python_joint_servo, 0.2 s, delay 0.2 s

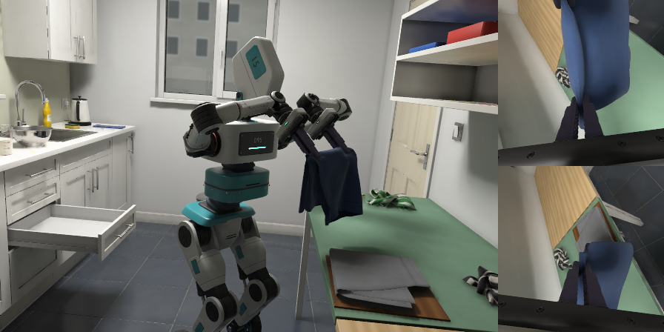R joints 116 32 -80 117 -110 96 -7, 508 -93 1129, 77 0 -64, -64 0 -77, 10. L joints 124 32 -89 117 75 -90 -5, 507 90 1130, 77 0 -64, -64 0 -77, 10. Torso joints 285. Base. Camera 1287 -1170 1353, -70 69 -20, 69 72 7
right.servo_j([2.028, 0.552, -1.403, 2.044, -1.914, 1.678, -0.125])
right.gripper.move(0.010)
left.servo_j([2.168, 0.557, -1.552, 2.043, 1.300, -1.562, -0.089])
left.gripper.move(0.010)
torso.move(0.285)
base.move(0.000, 0.000, 0.000)

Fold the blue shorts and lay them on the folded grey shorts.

right.servo_j([2.028, 0.547, -1.404, 2.037, -1.913, 1.680, -0.126])
right.gripper.move(0.005)
left.servo_j([2.166, 0.560, -1.552, 2.042, 1.298, -1.560, -0.094])
left.gripper.move(0.005)
base.move(0.003, 0.000, -0.058)
